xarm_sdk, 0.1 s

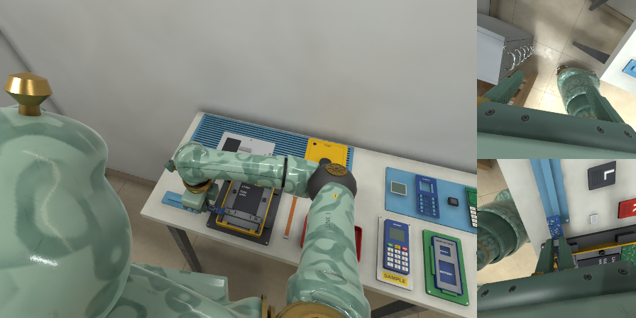R 395 -14 49, 0 0 -100, 98 -18 0, 10. L 388 323 132, 0 0 -100, 0 -100 0, 110. Base. Camera 64 -167 751, 58 9 -81, 14 -99 -1
right.set_servo_cartesian([395.1, -13.9, 49.1, -179.8, 0.0, 79.8])
right.set_gripper_position(76)
left.set_servo_cartesian([388.4, 323.3, 131.7, 180.0, 0.1, 0.1])
left.set_gripper_position(850)
base.move(0.0, 0.0, 0.0)

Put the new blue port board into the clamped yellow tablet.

right.set_servo_cartesian([383.6, -62.4, 48.7, -179.6, 0.3, 79.9])
right.set_gripper_position(56)
left.set_servo_cartesian([388.4, 323.0, 131.9, 180.0, 0.0, 0.0])
